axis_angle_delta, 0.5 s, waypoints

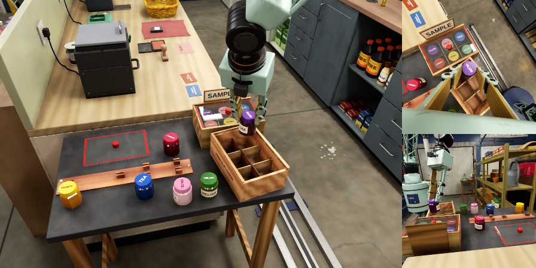R 717 427 179, 30 -22 -93, -59 -81 0, 47. Base. Camera 7 737 740, 75 -17 -64, -22 -98 0

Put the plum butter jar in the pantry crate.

position: 0.0 0.0 -6.8; rotation: -0.36 -0.80 0.48 0.2; gripper: 4.2
base: 0.0 0.0 0.0
